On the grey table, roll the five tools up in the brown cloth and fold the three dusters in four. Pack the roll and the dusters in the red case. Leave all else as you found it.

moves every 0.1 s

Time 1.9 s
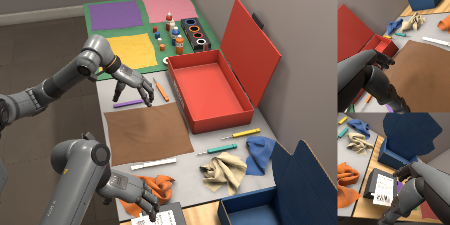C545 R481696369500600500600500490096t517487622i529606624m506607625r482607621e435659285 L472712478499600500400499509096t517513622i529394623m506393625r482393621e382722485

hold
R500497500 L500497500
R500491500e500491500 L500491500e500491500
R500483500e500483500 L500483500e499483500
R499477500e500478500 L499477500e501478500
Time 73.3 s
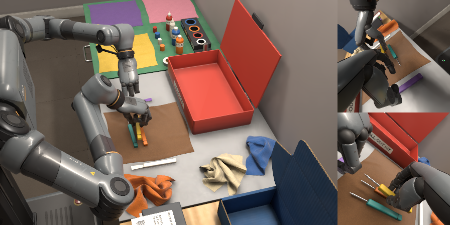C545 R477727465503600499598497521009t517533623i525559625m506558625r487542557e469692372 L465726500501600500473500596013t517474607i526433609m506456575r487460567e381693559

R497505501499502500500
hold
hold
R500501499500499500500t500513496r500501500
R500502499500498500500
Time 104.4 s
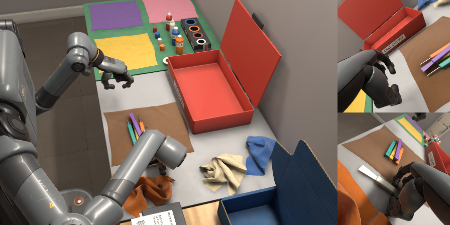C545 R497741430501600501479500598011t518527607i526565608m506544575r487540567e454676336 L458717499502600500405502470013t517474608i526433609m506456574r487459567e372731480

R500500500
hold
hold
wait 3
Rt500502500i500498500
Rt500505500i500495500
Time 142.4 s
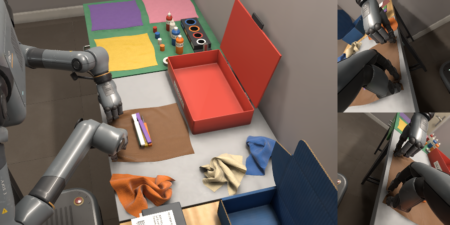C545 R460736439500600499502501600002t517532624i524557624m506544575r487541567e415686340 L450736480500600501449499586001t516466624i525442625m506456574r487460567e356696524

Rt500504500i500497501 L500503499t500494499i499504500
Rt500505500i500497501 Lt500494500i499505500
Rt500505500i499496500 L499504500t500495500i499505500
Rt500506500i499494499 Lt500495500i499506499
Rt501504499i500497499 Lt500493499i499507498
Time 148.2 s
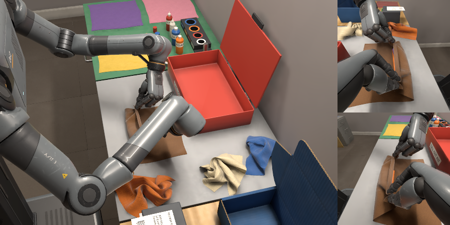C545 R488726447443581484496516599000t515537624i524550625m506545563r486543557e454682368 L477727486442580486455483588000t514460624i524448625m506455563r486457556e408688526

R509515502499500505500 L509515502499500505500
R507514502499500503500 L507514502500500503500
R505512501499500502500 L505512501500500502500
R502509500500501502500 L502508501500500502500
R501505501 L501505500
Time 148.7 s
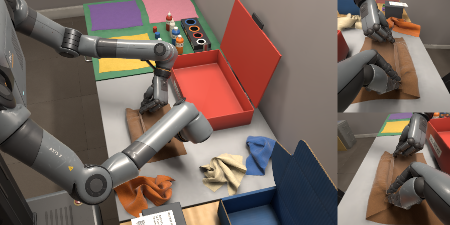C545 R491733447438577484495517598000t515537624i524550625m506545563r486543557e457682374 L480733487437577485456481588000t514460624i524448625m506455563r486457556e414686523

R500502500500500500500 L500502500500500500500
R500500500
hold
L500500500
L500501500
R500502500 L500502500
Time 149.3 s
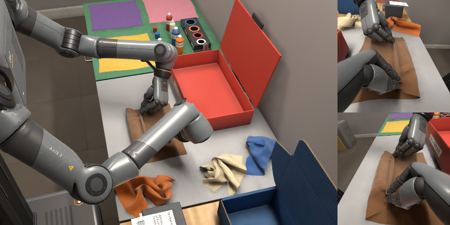C545 R491733447438577484495517598000t515537624i524550625m506545563r486543557e457682375 L480733487438577485456481588000t514460624i524448625m506455563r486457556e414686523

R500504500 L500504500
R500505500 L501505500
R501505500 L501505500
hold
hold
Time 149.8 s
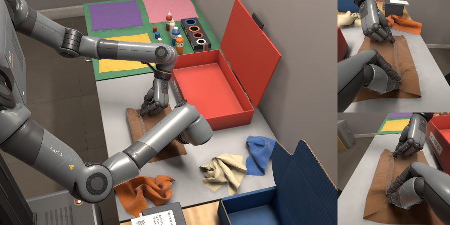C545 R491735447438577484495517598000t515537624i524550625m506545563r486543557e457682376 L481735487437577485456481588000t514460624i524448625m506455563r486457556e415686523

hold
R500500499t503510497i499491496m500500501r500500501 L500500502t503489497i499510496m500500501r500500501
R501500498t502500499i500502500m500499505r500499504 L500500503t503500499i500499499m500501505r500501504
R501500497t502489500i502518502m500501507r500498508 L500500503t502513500i501486501m500501509r500502508
R502500496t502485500i502521501m500499509r500500507 L500500504t503518500i502482500m500499507r500500507
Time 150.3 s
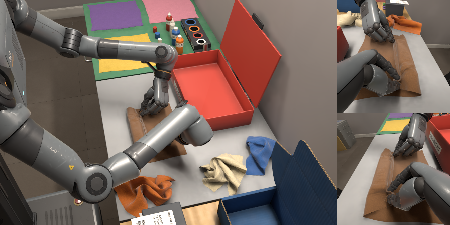C545 R491735447438577484495517598004t517532623i525560626m506545569r487541563e457682375 L481736488438577485456481588001t516466624i525441626m506456570r487459562e415686523

R501500496t501486500i502516499m500499507r500499505 L500499504t501517500i501484500m500500506r500501505
R501499497t500493500i501506499r500499503 L500499503t501508499i501493499r500501503
R501499497i500501499 L499499503t500503500
R502500497 L499500503m500500501
R501500497 L500500503
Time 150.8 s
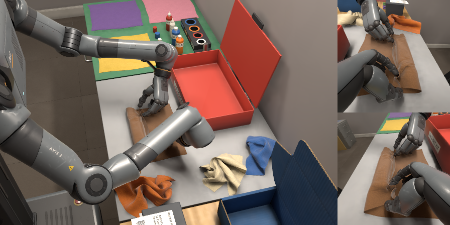C545 R492735445438577484495517598019t517522624i526570625m506543575r487540566e457682375 L480735490438577485456481588019t517478624i526430625m506456575r487460566e414685524

R501500498 L500500503t500499500
hold
hold
R500499500
hold
hold
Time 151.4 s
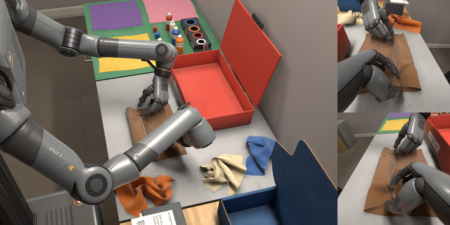C545 R493735444438577484495517598019t517522624i526570625m506543575r487540567e457682374 L480735491438577485456481588018t517478624i526430625m506456575r487460566e415685524

hold
R502498500 L502498501
R504496501 L505495501
R508492502 L509492502
R512489503 L512489503
R515488504501499496500 L515488504500501496500
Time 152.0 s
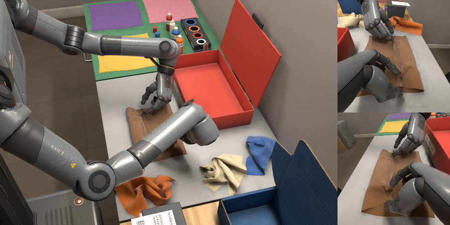C545 R496732445438577484495517598019t517522624i526570625m506543575r487540567e460680376 L484732491438577485456481588018t517478624i526430625m506456575r487460566e418683524

R516490503503498491500 L515490504501502491500
R514491502504498487500 L514491503502502487500
R512492501505498486500 L512492501502502485500
R510494500505498486500 L510494500502503485500
R510495499505498485500 L509495500502503485500
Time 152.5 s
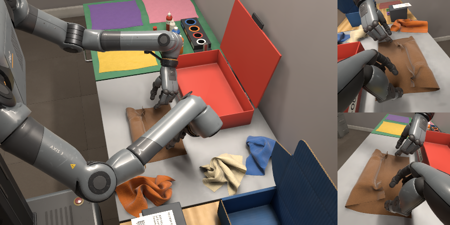C545 R504728446457590488494510599019t517522624i526570625m506543575r487540567e460679373 L492728493457590490457489589018t517478624i526430625m506456575r487460566e417682526

R509496499505498485500 L509496500502502485500
R507497500505498486500 L508497500502502485500
R507497500505498486500 L507498500502503485500
R507498501505499486500 L506499501503502485500
R506499501504499485500 L505499501503501485500
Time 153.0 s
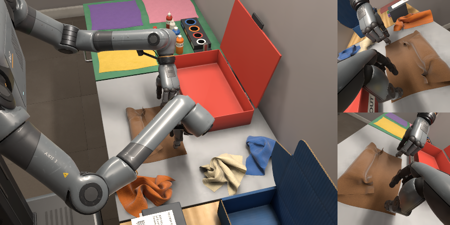C545 R510726447484599497493502600019t517522624i526570625m506543575r487540567e455681367 L498727493484599496458497591018t517477624i526430625m506456575r487460566e411685528

R505500501503499485500 L505499501503501485500
R504501501503499485500 L505500500504501485500
R504501501503500485500 L504500500504501485500
R504500501503500487500 L503500500504501487500
R502500501503499489500 L502501501503500489500
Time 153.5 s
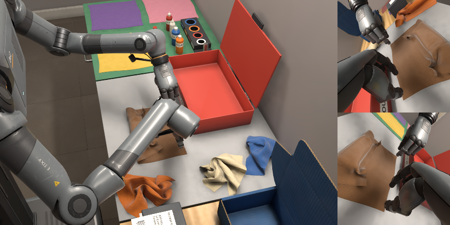C545 R513726448512599503492498600019t517522624i526570625m506543575r487540567e449683361 L501726494512599504460501592018t517477624i526430625m506456575r487460566e403689529

R501500501502499492500 L502501501502500492500
R501500500501500495500 L501500500501500495500
hold
hold
hold
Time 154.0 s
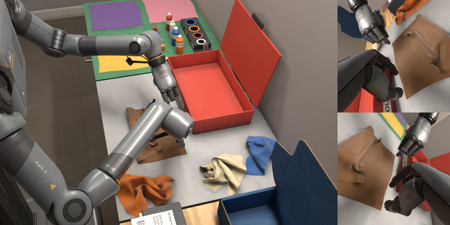C545 R514726448520598505491497600019t517522624i526570625m506543575r487540567e447684359 L502727494520598506460503592018t517477624i526430625m506456575r487460566e400690529

R500501501 L501501500
R500503501 L501503501
R500506500 L500506501
R501509500 L500509501
R501512500 L501512501
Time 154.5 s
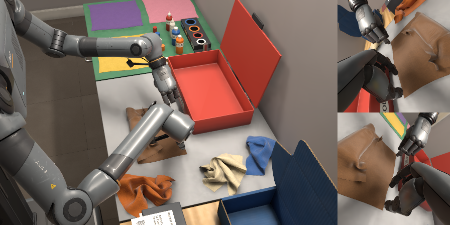C545 R515730448520598505491497600019t517522624i526570625m506543575r487540567e447685360 L502730495520598506460503592018t517477624i526430625m506456575r487460566e400691529

R501513500 L501513501
R501512500 L501511501
R501509500 L501510502
R501506500 L501507501
R501504499 L500504501
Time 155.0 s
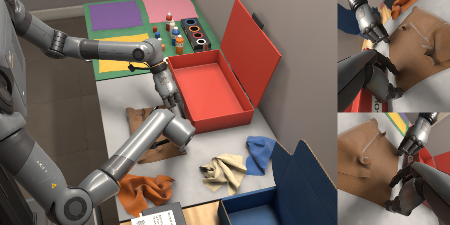C545 R515735448520598505491497600019t517522624i526570625m506543575r487540567e446686361 L503735495520598506460503592018t517477624i526430625m506456575r487460566e400691528

R500502500 L500501500
hold
L500500500
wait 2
R500501500 L500501500
R501502500 L501502500
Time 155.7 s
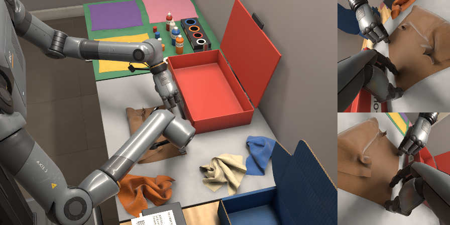C545 R515736448520598505491497600019t517522624i526570625m506543575r487540567e446686361 L503736495520598506460503592018t517477624i526430625m506456575r487460566e400691528

R501502500 L501503500
R500502500 L500504500
R500503500
R501504500
R501504500
Rt500501500
Ri500500501
Li500499501
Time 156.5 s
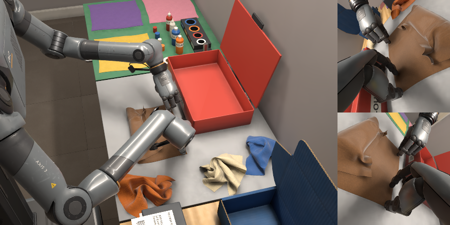C545 R515736448520598505491497600018t517522624i526569625m506543575r487540567e446686362 L503736495520598506460503592018t517478624i526430625m506456575r487460566e400691528

R501503500
Lt500500499
L500505501
Ri500502500 Li500498500
Lt500500501
Lt500500501i500497500
Rt500503500i500498500 Lt500499500i500502500
R500503501t500505500i500496500 L501504499t500495500i500504500
R500504503t500505500 L501504497
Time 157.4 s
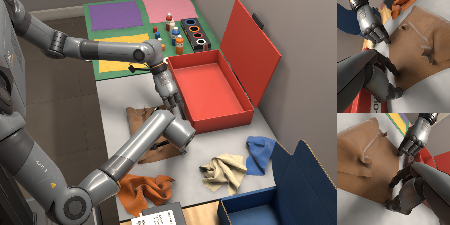C545 R515736448520598505491496600016t517524624i526569625m506543575r487540567e446686362 L503736495520598505460503592017t517477623i526431625m506456575r487460566e400691528

R500504503t500504500i499495500 L501504497t500495500i500504500
R500503503t500504500i499496500 L501504497t500496500i499504500
R500504503t500504500i499496500 L501504497t500496500i499504500
R500504503t500504500i500496500 L501504497t501496500i500503500
R499503503t500504500i499497501 L501504497t501495500i500503501
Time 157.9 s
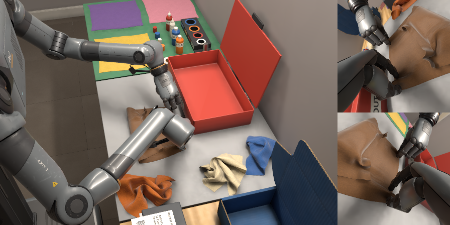C545 R515736451520598505491496600004t516531624i525560624m506543575r487540567e447686363 L504736493520598506460503592006t516470624i525439624m506456575r487460566e401691527

R499504503t501505500i500497501 L501504496i500503501
Rt500505500i499496500 Lt500495500i500503501
R500504500t500505500i500496500 Lt500495500i500504500
Rt500505500i500496500 Lt500495500i500504500
Rt500505500i500496500 Lt500495500i500505500
